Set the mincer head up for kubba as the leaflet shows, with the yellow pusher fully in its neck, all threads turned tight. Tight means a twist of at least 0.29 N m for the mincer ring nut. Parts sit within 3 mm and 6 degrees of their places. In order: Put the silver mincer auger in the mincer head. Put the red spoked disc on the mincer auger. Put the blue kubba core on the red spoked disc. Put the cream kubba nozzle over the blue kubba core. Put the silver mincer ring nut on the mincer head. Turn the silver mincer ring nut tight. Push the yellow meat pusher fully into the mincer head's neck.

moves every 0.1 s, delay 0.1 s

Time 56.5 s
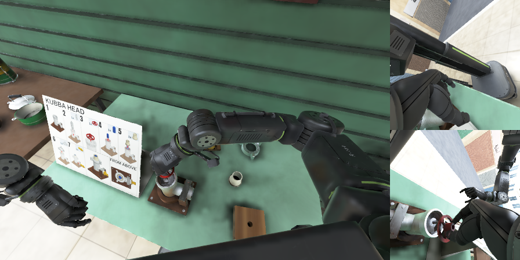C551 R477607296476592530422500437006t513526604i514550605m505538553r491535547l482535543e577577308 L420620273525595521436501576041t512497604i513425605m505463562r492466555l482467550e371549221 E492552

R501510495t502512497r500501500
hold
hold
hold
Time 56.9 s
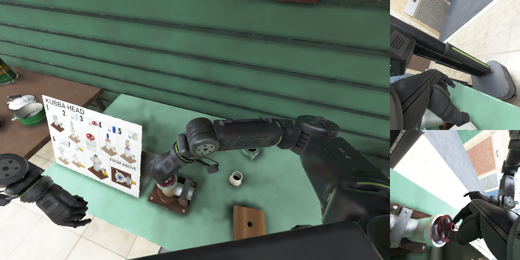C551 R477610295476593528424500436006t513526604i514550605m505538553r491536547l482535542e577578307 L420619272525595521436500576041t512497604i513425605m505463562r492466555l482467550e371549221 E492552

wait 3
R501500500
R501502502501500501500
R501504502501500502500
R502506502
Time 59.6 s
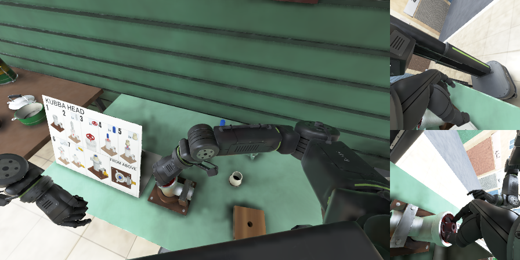C551 R477616296474592529424499436019t513517604i513561605m505537556r491535548l481535543e578581305 L420619273525595521436500576041t512497604i513425605m505463562r492466555l482467550e371549221 E492552

Rt500482500i499516500m500500505
Rt500480499i499518500r500501503l500500503
Rt500478498i499520499m500499503r500501503l500500501
Rt501476498i500522498r500500502l500500501
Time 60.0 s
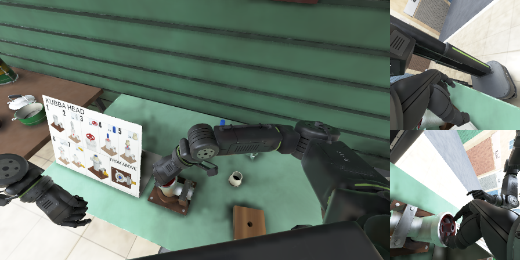C551 R477615296474592529424499436024t512514604i513564606m505537561r492534553l482533548e578581305 L420620273525595521436500576041t512497604i513425605m505463562r492466555l482467550e371549221 E492552

Rt501474497i500525497m500500501r500500501l500500501
Rt501472497i500527497r500499501
Rt501470496i500530496l501500501
Rt501468495i500532495
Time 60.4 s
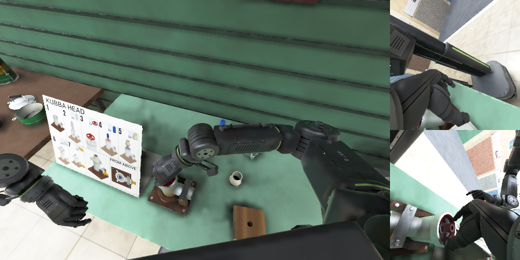C551 R477615296474592529423499436025t512513605i513564606m505537562r492534555l482533549e578581305 L420620273525595521436500576041t512497604i513425605m505463562r492466555l482467550e371549221 E492552

Rt501466493i500534493r500500501
Rt501463492i500536492
Rt502465492i500519495
Rt504470492i500488503
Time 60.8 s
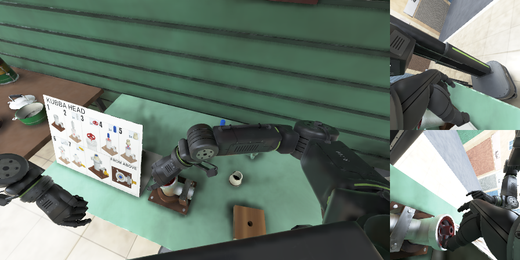C551 R477615295474592529424499435048t512507606i513597600m505537562r492534556l482533550e578581306 L420620273525595521435500576041t512497604i513425605m505463562r492466555l482467550e372549222 E492552

Rt504474492i500481505
Rt504475493i500485503
Rt505477494
Rt506478495i500497501
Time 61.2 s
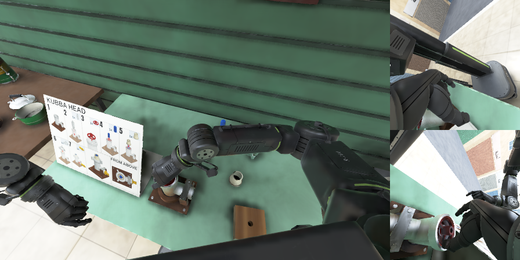C551 R477615295474592529424499435036t512509605i513578605m505537562r492534556l482533550e578581306 L420620273525595521436500576041t512497604i513425605m505463562r492466555l482467550e372549222 E492552

Rt503480495
R505502503t507481496
R504500503t502482496
R505491503t504482497
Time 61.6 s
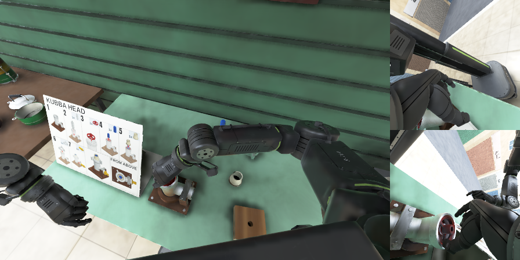C551 R477615295474592529424499435035t512509603i513577606m505537562r492534556l482533550e578581306 L420620273525595521436501576041t512497604i513425605m505463562r492466555l482467550e371549221 E492552

R506481505500501500500t503482497
R513474514500504500500t499497501
R520475526500507500500t498506503
R529484539499510500500t499508503
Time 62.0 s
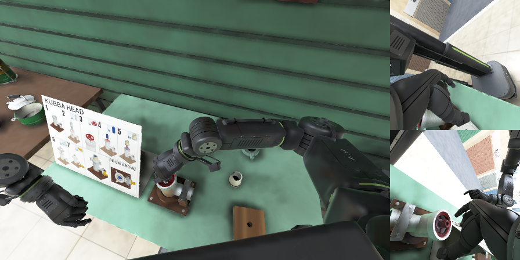C551 R480609299475592530421499438048t513496603i513577606m505537562r492534556l482533550e581577306 L420619272525595520436501576041t512497604i513425605m505463562r492466555l482467550e371549220 E492552

R536495549499512499500
R541504553499513499500t499503501
R542510555499514499500
R542514554499515499500t499501500
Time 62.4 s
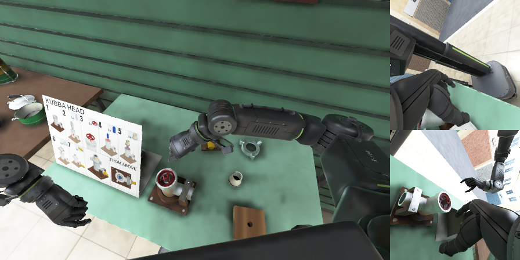C551 R492608316480593531414499449043t513501605i513577606m505537562r492534556l482533550e591573302 L420619272525595521435501576041t512497604i513425605m505463562r492466555l482467550e371549221 E492552

R541516554500516499500
R541518553500517499500e520495487
R541520553500517499500e516496489
R542520552500518499500
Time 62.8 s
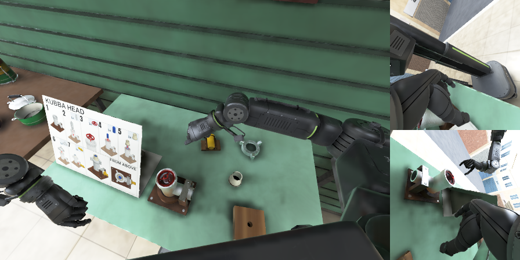C551 R505614333487593533406499466042t512502605i513577606m505537562r492534556l482533550e598572297 L420619272525595521435500576041t512497604i513425605m505463562r492466555l482467550e371549221 E492552

R542520552500518499500
R542518552500518499500
R542517553500518499500
R542516553501517499500
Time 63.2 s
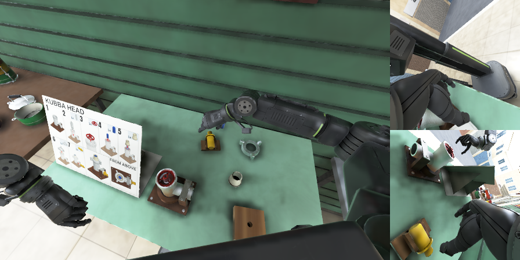C551 R518620350494594534401499485042t512502605i513577606m505537562r492534556l482533550e601572295 L419619272525595521435500576041t512497604i513425605m505463562r492466555l482467550e371549220 E492552

R541517552501517499500
R539519550501515500500
R535522546501514500500
R527526537501511500500
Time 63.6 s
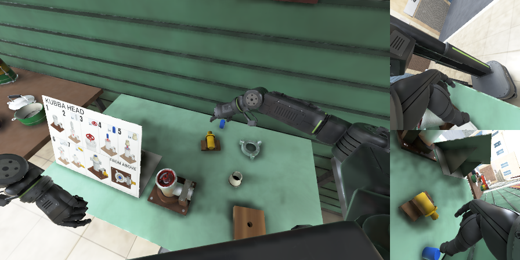C551 R531626367500594535400499502042t512502605i513577606m505537562r492534556l482533550e599574295 L419619272525595521435500576041t512497604i513425605m505463562r492466555l482467550e371549220 E492552

R519528528
R511526517501504500500
R505521509
R501513503
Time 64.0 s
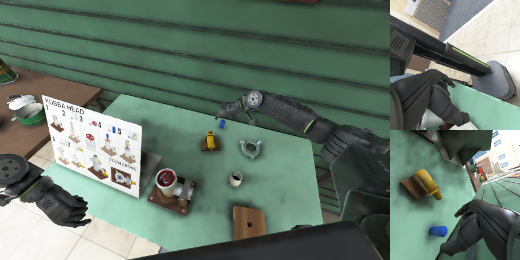C551 R536635374502594535400499508042t512502605i513577606m505537562r492534556l482533550e595578297 L419619272525595521436500576041t512497604i513425605m505463562r492466555l482467550e371549220 E492552

R500506501
hold
hold
hold
hold
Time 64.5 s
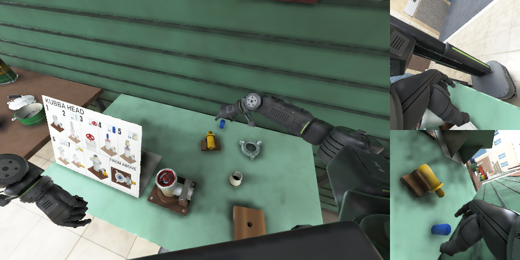C551 R536637375503593536400499509042t512502605i513577606m505537562r492534556l482533550e594578297 L419619272525595521436500576041t512497604i513425605m505463562r492466555l482467550e371549220 E492552

hold
R498508502t500504500i500496500
R497515505
R497520506t500504500i500496500e486507506
R499518505t500503500i500496500
R500512502t500503500i500496500
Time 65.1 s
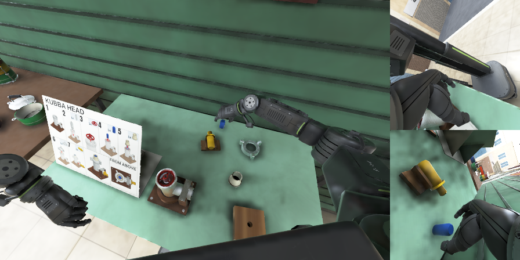C551 R535641377502593535400499508036t513506605i513572606m505537562r492534556l482533550e590580298 L420619272525595521436500576041t512497604i513425605m505463562r492466555l482467550e371549220 E492552

Rt500503500i500496500
Rt500504500i500496500
R500500499t500504500i500496500
Rt500504500i500495500
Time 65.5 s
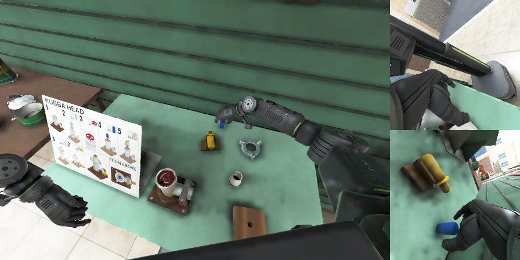C551 R535643377502593536400499509030t512510605i513567606m505537562r492534556l482533550e590581299 L419619272525595521436500576041t512497604i513425605m505463562r492466555l482467550e371549220 E492552

Rt500504500i500495500
Rt500504500i500494500
Rt500504500i500494500
Rt500504500i500494500
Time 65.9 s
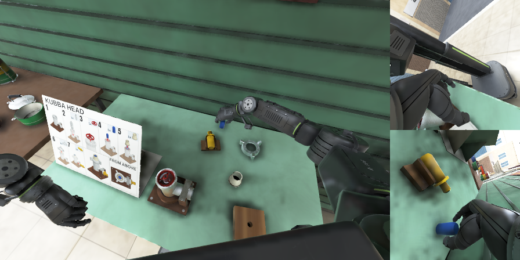C551 R535643377503593536400499509022t513515605i513561606m505537562r492534556l482533550e590581299 L420619272525595521436500576041t512497604i513425605m505463562r492466555l482467550e371549220 E492552

Rt500504500i500494500
Rt500504500i500494500
Rt500505500i500494500
Rt500505500i500493500
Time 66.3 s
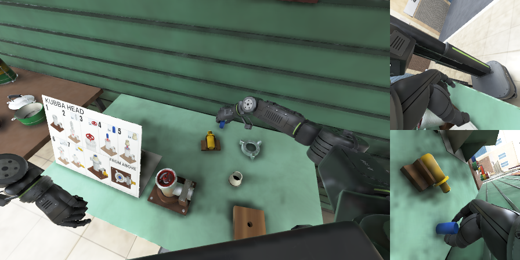C551 R535643377503593536400499509014t513519605i513554606m505537562r492534556l482533550e590581299 L420619272525595521436500576041t512497604i513425605m505463562r492466555l482467550e371549220 E492552

Rt500504499i500495498
Rt501509498i502490496m500500498r500500498l500500499
Rt501515496i502486494m500500497l500500498
Rr500500497
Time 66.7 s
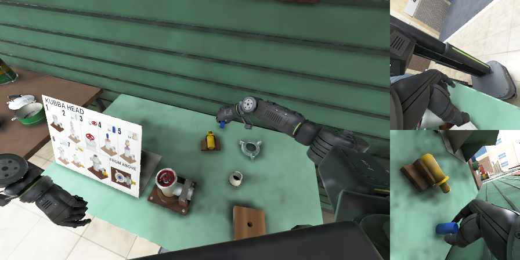C551 R535643377503593536400499509013t513519605i513552605m505537561r492534555l482533549e590581299 L419619272525595521436500576041t512497604i513425605m505463562r492466555l482467550e371549220 E492552

Rt501515496i502487496m500500497l501500498
R500492498r500500498l501500498
R499480497m500500497r500500498
R494468490500497500500
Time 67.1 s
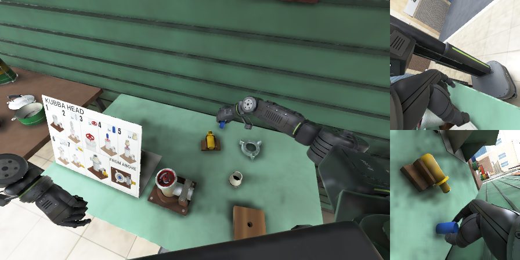C551 R535642377502593536400499508012t513521604i513552606m506537558r492534552l483533547e590580299 L420619272525595520436500576041t512497604i513425605m505463562r492466555l482467550e371549220 E492552

R487458478500493501500i503485495m500500497r500500498l500500498
R479456465499488502500
R472458456499485502500
R468462450499482502500m500500498r500501498l500501498
